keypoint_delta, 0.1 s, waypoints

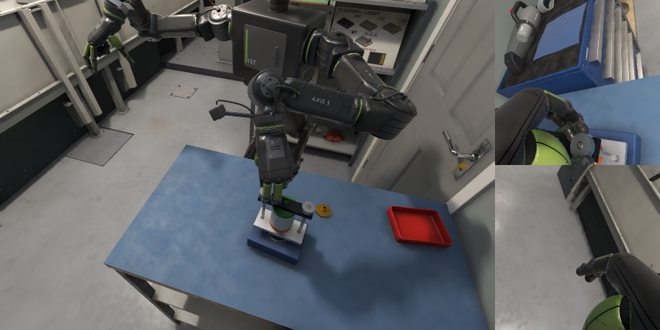R -437 368 773, 1 100 1, -84 1 -54, 96, tips 15 -12 123, 24 105 124, 6 106 125, -10 40 66, -21 39 60. L 53 440 322, 0 100 1, -24 0 97, 22, tips 15 -28 124, 24 -65 125, 6 -65 125, -10 -41 57, -21 -40 52. Base. Camera 639, 2 74 67, 100 -2 0

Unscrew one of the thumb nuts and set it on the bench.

R499501500t500500500i499500500r500500499l500500500 L500499500502500485500500515t502486496i498508498m500507497r500500500l500500500 B500499500
